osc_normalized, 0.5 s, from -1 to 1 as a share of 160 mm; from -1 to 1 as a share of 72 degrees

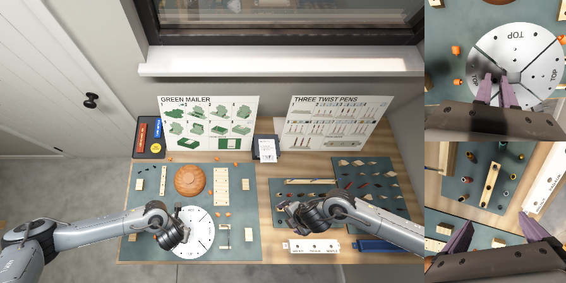R 219 -299 990, 0 0 -100, -86 -51 0, 94. L 167 130 938, -1 0 -100, -26 -97 0, 20. Base. Head 0 69. Camera 216 0 1812, 36 0 -93, 0 -100 0

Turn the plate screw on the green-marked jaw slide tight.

[0.000, 0.000, 0.000, 0.000, 0.000, 0.000, -1.00, -0.002, 0.001, 0.001, -0.001, 0.000, 0.833, 0.58, 0.000, 0.000, 0.000, 0.000, 0.000]
